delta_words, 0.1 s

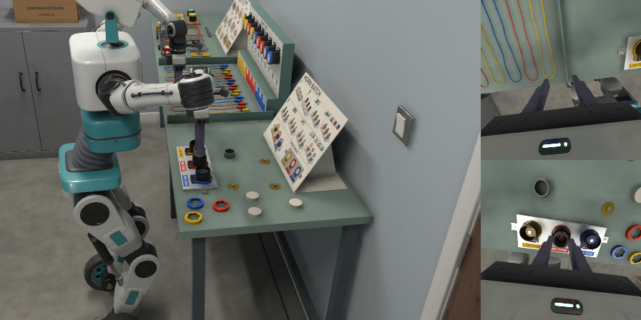R -103 850 1540, 0 100 0, 19 0 -98, 40. L -214 805 1910, 0 100 0, 20 0 -98, 60. Base. Camera 937, 2 50 86, 100 -5 0

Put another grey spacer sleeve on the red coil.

R down 5 near 2 tipaway 0 close 39
